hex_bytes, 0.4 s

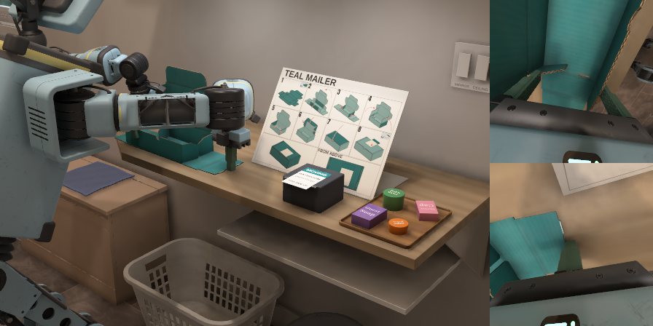R -52 725 1721, -2 100 -1, 74 1 -68, 0. L -320 677 1950, 14 98 11, -67 18 -72, 110. Base. Camera 738, -1 38 92, 100 2 0

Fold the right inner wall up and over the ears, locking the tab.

7E47D57B18D983381DFFF800800800800800800000800800800
